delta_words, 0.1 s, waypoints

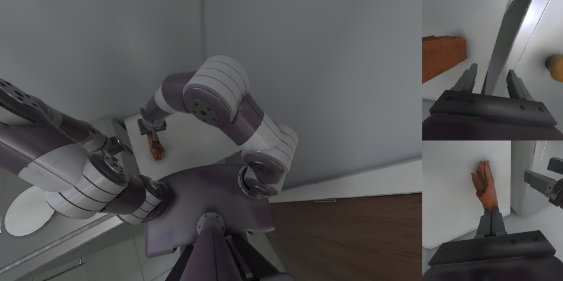R -267 556 303, -41 90 15, -84 -31 -44, 6. L -402 610 206, 1 100 -1, -83 0 -55, 66. Base. Camera 920, 0 90 43, 100 0 0

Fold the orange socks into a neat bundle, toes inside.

R right 39 down 34 away 22 tipnear 4 cw 4 tipleft 1 close 3 L down 1 away 1 tipaway 0 B500500500
